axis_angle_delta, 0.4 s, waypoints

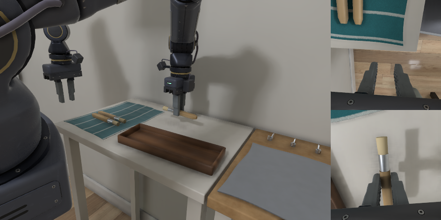R 581 -66 48, 1 0 -100, 100 3 1, 15. L 348 256 73, 0 0 -100, -100 -8 0, 26. Camera 43 -472 296, 71 62 -34, 66 -75 3

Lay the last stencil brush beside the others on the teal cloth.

right position: -10.8 11.0 0.0; rotation: -0.02 0.23 0.97 1.1; gripper: 1.2
left position: 0.0 0.0 0.0; rotation: 0.32 -0.95 -0.01 0.1
